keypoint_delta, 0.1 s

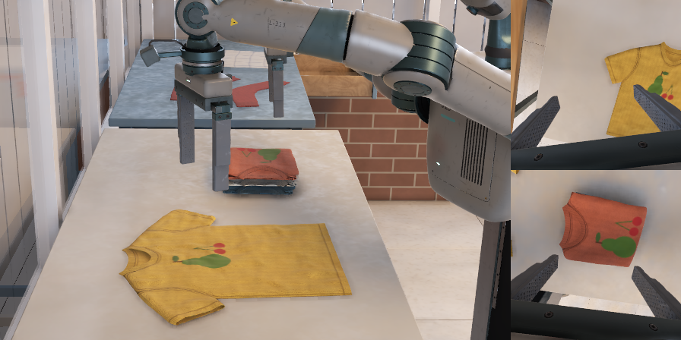R 63 583 2047, 5 100 1, -6 0 100, 128. L -77 485 1308, 0 100 0, -44 0 90, 128. Base. Camera 792, 1 35 94, 100 -2 0

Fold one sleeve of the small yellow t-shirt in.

R496500494499500504499501494 L504503507503500495497500503
